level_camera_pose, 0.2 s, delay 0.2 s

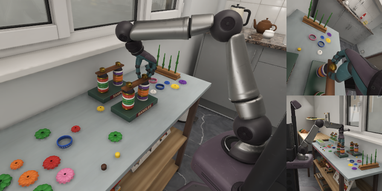R 35 375 789, 0 100 0, 86 0 51, 36, tips 14 21 125, 24 72 125, 6 72 125, -10 41 65, -22 39 59. Base. Camera 536, 4 53 85, 100 -8 0
R509594447500600500586500551036t500500500i500500500m500500500r500500500l500500500 B500500500

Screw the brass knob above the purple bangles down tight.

R509594447500600500517500598036m500499500
